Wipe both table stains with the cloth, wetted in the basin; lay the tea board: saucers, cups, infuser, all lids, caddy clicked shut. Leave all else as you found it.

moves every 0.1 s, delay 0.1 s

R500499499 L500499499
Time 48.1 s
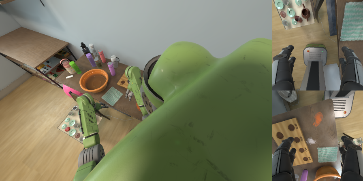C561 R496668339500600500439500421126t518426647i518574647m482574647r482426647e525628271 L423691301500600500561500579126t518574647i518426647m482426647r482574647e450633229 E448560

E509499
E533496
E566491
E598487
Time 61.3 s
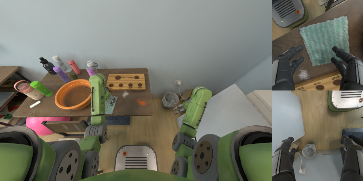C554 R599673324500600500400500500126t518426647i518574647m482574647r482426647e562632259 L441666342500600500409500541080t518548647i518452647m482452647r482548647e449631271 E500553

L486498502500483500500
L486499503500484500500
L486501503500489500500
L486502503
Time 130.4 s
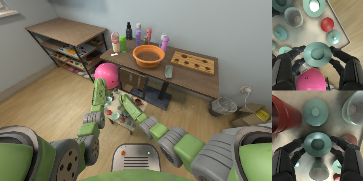C554 R478717339501600500452500412065t518460647i518541647m482541647r482459647e522630280 L432695362500600500409500459061t518539647i518462646m482462647r482538647e445625286 E500553

Rt500501500
Ri500498500m500498500r500502500
hold
Rt500502500m500498500
Ri500498500r500501500
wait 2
R501489499 L504491501500501500500
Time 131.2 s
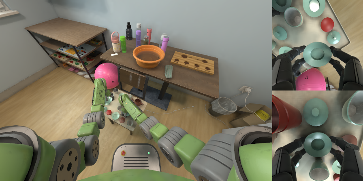C554 R478717339501600500452500412063t518460647i518539647m482539647r482461647e522630280 L432695362500600500409500459061t518539647i518462646m482462647r482538647e445625286 E500553

R501478499 L508482504500502500500
R500467499 L512473506500502501500
R501458500e501501498 L514467507500503500500e505485507
R505452503500502500500e504499498 L516464508500503500500e502490505
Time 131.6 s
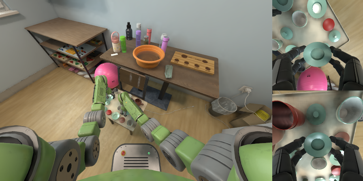C554 R478706338500600500452500412063t518460647i518539647m482539647r482461647e524631277 L435687364500600500408500462061t518539647i518462646m482462647r482538647e446623287 E500553

R511450506500504500500e502499501 L517463508500503500500e506483510
R516451509500506500500 L518461509499504500500
R520453512499507500500 L518461509499504500500
R524454514499507499500 L518460509500504500500
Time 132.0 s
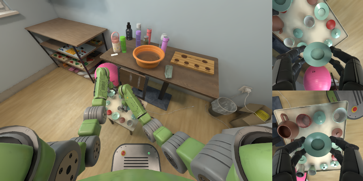C554 R484683342500600501445500417063t518460647i518539647m482539647r482461647e527631278 L443669369500600500405500468061t518539647i518462646m482462647r482538647e449614292 E500553

R525455515499507499500 L518460509500504500500
R525455516500508500500 L517460509500503500500
R526456516500508500500 L518461509500503500500
R527458517499507499500 L518461509500504500500
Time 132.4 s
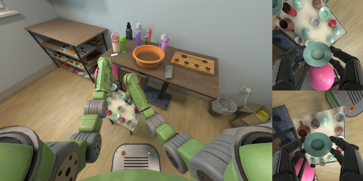C554 R495664349499600501436500423063t518460647i518539647m482539647r482461647e529625283 L451652373500600500404500473061t518539647i518462646m482462647r482538647e452605297 E500553

R528458518499507499500 L518460508500504500500
R528459520500508499500 L517460508500504500500
R529461520500508499500 L518460509500504500500
R530461521500507500500 L518460509500503500500
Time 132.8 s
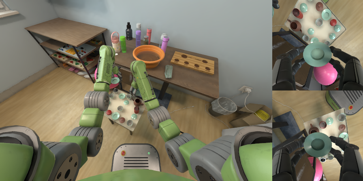C554 R507646358500600500427500431063t518460647i518539647m482539647r482461647e532612291 L458635378500600500402500479061t518539647i518462646m482462647r482538647e456592303 E500553

R530463522500507500500 L518460508500503500500
R531465523500507500500 L517461508500504500500
R532466524500507500500 L517462508500504500500
R531468525500507499500 L516464508500503500500
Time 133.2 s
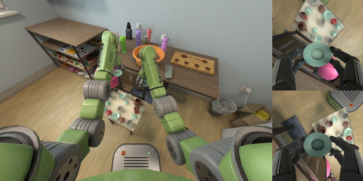C554 R520631369500600500420499439063t518460647i518539647m482539647r482461647e537596299 L466618382500600500401500484061t518539647i518462646m482462647r482538647e459578308 E500553

R530471524501507499500 L514466507500503499500
R525477519501506500500 L512472505500503499500
R518483513501504500500 L509479503500502500500
R509490506 L505488501
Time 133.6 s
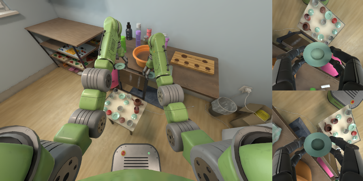C554 R531621378500600500416500446063t518460647i518539647m482539647r482461647e541586306 L471606385500600500401500488061t518539647i518462646m482462647r482538647e462567311 E500553

L501495499
hold
hold
hold
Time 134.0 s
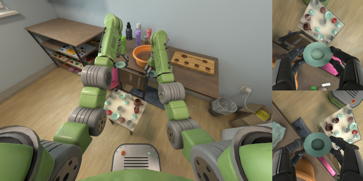C554 R532620378500600500415500447063t518460647i518539647m482539647r482461647e542586307 L471605385500600500401500488061t518539647i518462646m482462647r482538647e462566312 E500553

hold
hold
R499499498
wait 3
L500499498 B501499499
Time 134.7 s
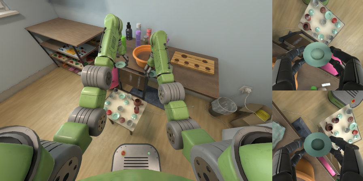C554 R531621378500600500415501447063t518460647i518539647m482539647r482461647e542586307 L471605385500600500401500488061t518539647i518462646m482462647r482538647e462566312 E500553

B506494496
B512487492
B518479487
B524472482
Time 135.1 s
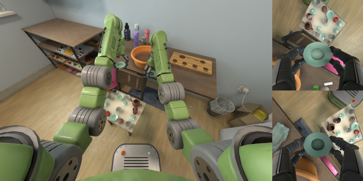C554 R532620379501600501415501447063t518460647i518539647m482539647r482461647e541586307 L472605386500600500401500488061t518539647i518462646m482462647r482538647e462566312 E500553

B530466479
B534462476
B537457473
B540454470
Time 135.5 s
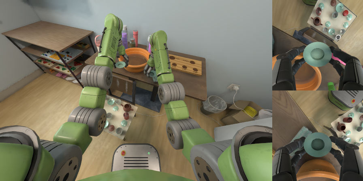C554 R532621379501600500415501447063t518460647i518539647m482539647r482461647e542586307 L472606385500600500401500488061t518539647i518462646m482462647r482538647e463566312 E500553

R501499498 B542451469
B544449467
L501499498 B544448467
B544448467
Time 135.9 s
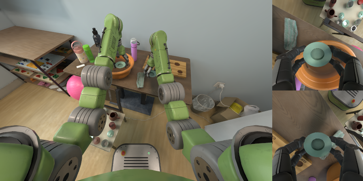C554 R531621378500600500415501447063t518460647i518539647m482539647r482461647e538586304 L472606385500600500401500488061t518539647i518462646m482462647r482538647e458566308 E500553

B543449468
B542451469
B539455471
B536459474
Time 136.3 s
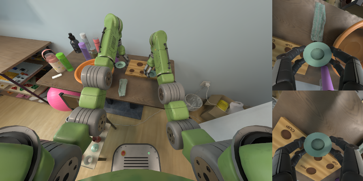C554 R531621378500600500415500447063t518460647i518539647m482539647r482461647e538586304 L471605385500600500401500488061t518539647i518462646m482462647r482538647e458566308 E500553

B531464477
B527470480
B521476484
B515483489
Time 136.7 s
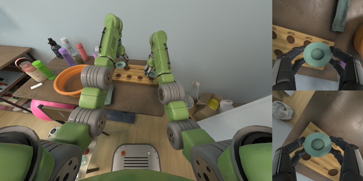C554 R531621378500600500415500447063t518460647i518539647m482539647r482461647e541586306 L471605384500600500401500488061t518539647i518462646m482462647r482538647e461566311 E500553

B509490494
hold
hold
hold
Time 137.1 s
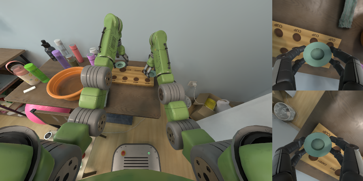C554 R531621378500600500415500447063t518460647i518539647m482539647r482461647e541586306 L471605385500600500401500488061t518539647i518462646m482462647r482538647e461566311 E500553

hold
hold
hold
hold
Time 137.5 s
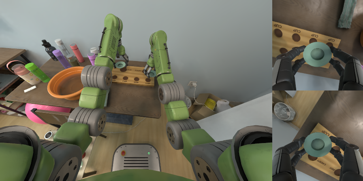C554 R531621378500600500415500447063t518460647i518539647m482539647r482461647e541586307 L471606385500600500401500488061t518539647i518462646m482462647r482538647e462566312 E500553

hold
hold
hold
R498504500 L502508499
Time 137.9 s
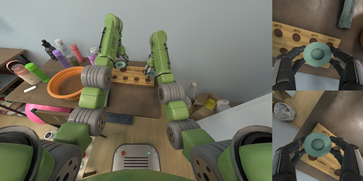C554 R531621378500600500415501447063t518460647i518539647m482539647r482461647e542586307 L471605385500600500401500488061t518539647i518462646m482462647r482538647e462566312 E500553

R496508501 L505519499500501500500
R494512501500499500500e497505502 L507530499500502500500
R493513502 L508536500500502500500
R492514502 L509539499500502500500
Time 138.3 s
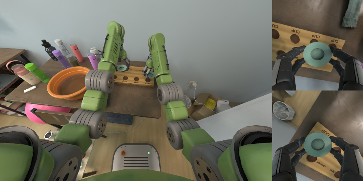C554 R529625379500600500416500446063t518460647i518539647m482539647r482461647e540588307 L474617385500600499401500490061t518539647i518462646m482462647r482538647e463576312 E500553

R493514502e497505501 L509537499501502500500
R495513501500499500500 L507530499501502500500
R496510500 L504521499
R498505499 L502511499
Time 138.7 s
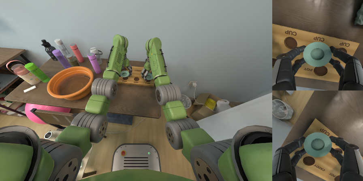C554 R527631380501600500416500445063t518460647i518539647m482539647r482461647e539590307 L477630386500600500400500492061t518539647i518462646m482462647r482538647e465584311 E500553

hold
hold
hold
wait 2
R501499499 L500499498500501500500
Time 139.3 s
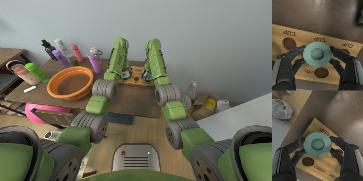C554 R526632381500600500416500445063t518460647i518539647m482539647r482461647e539591307 L477632386500600500400500492061t518539647i518462646m482462647r482538647e465587311 E500553

hold
hold
hold
R500506499 L499507499
R500514498501500501500 L499514499
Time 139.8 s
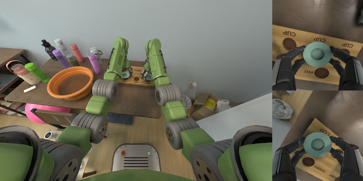C554 R526632381500600500416500445063t518460647i518539647m482539647r482461647e539592307 L477632386500600500400500493061t518539647i518462646m482462647r482538647e465587311 E500553

R500515498 L500515499
R500511498t500501500i500499500 L500510499
R500504499500500500500m500499500 L500504499t500499500i500501500
Rt500499500i500501500m500501500r500499500 Lt500501500i500499500m500499500r500501500
